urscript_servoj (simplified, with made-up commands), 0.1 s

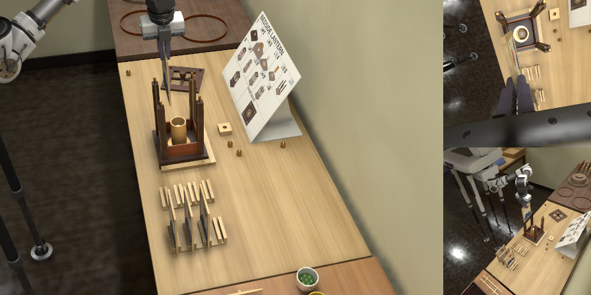R joints -38 114 72 96 67 107 26, 697 -112 436, 2 7 -100, 100 0 2, 4. Torso joints 662. Base. Camera 545 -1330 1275, 18 69 -70, 97 -24 2
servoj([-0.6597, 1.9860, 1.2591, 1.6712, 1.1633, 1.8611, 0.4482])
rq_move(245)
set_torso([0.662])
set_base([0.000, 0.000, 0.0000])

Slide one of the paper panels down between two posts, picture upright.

servoj([-0.7603, 1.9866, 1.2045, 1.7305, 1.1262, 1.8948, 0.4670])
rq_move(255)
